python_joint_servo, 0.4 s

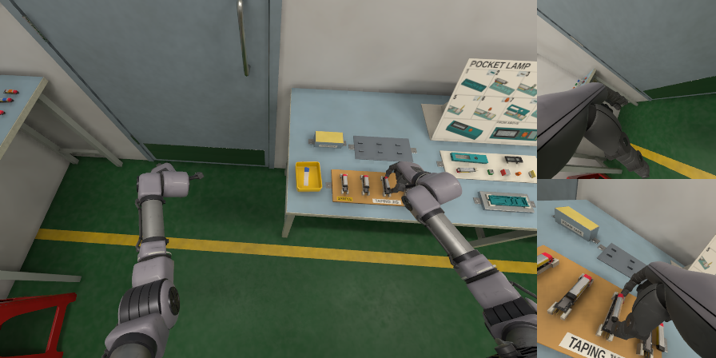R joints -13 42 92 26 -44 35, 424 -539 861, 3 8 -100, 91 -40 0, 31, tips 14 12 125, 23 72 126, 5 44 69, -11 40 61, -27 37 56. L joints 33 -1 52 150 50 -150, 663 219 833, 3 20 -98, -93 -34 -10, 96, tips 15 12 123, 26 -105 124, 5 -106 125, -16 -106 122, -40 -102 103. Torso joints 554. Base. Camera 218 -18 1644, 40 -12 -91, -29 -96 0
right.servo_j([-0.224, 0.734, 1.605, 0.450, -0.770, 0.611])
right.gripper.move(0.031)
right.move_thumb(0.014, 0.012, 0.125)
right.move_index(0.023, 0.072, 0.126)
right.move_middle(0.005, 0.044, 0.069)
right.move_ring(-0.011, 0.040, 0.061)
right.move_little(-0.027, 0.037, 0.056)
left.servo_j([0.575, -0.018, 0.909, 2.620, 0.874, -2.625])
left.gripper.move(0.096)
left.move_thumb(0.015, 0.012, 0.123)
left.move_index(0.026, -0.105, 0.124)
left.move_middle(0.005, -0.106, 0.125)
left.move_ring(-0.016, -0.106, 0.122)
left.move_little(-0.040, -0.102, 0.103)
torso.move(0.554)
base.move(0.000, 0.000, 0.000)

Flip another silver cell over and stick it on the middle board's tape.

right.servo_j([-0.205, 0.696, 1.615, 0.340, -0.836, 0.657])
right.gripper.move(0.016)
right.move_thumb(0.015, 0.020, 0.124)
right.move_index(0.022, 0.066, 0.125)
right.move_middle(0.005, 0.044, 0.066)
right.move_ring(-0.011, 0.041, 0.059)
right.move_little(-0.027, 0.038, 0.054)
